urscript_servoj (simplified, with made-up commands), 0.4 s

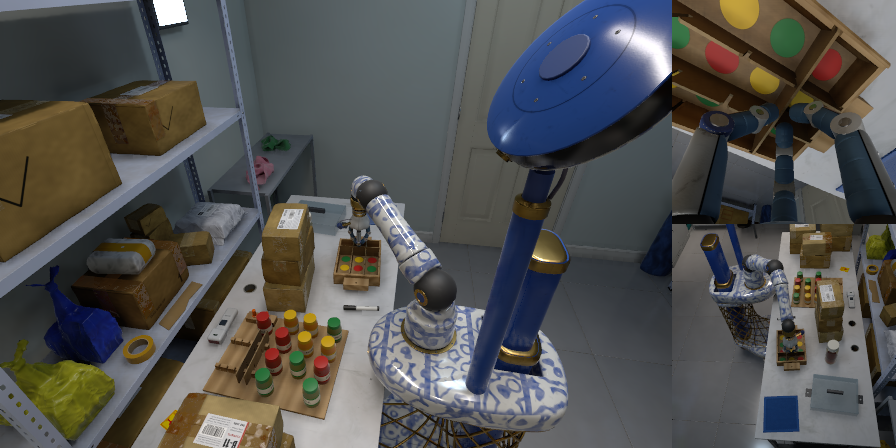R joints 45 59 -28 71 29 56 7, 349 -509 86, 1 -2 -100, 11 -99 2, 12, tips 0 -14 146, 12 8 146, -11 7 146. Torso joints 539. Base. Camera 145 749 1041, 20 -81 -56, -98 -21 -3
servoj([0.7816, 1.0277, -0.4924, 1.2342, 0.5073, 0.9795, 0.1137])
rq_move(234)
set_thumb([0.000, -0.014, 0.146])
set_index([0.012, 0.008, 0.146])
set_middle([-0.011, 0.007, 0.146])
set_torso([0.539])
set_base([0.000, 0.000, 0.0000])

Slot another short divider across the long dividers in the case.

servoj([0.6402, 0.8057, -0.4797, 1.5467, 0.4434, 0.8820, 0.0139])
rq_move(229)
set_thumb([0.000, -0.015, 0.146])
set_index([0.013, 0.008, 0.147])
set_middle([-0.014, 0.008, 0.146])
set_base([0.000, 0.000, 0.0002])
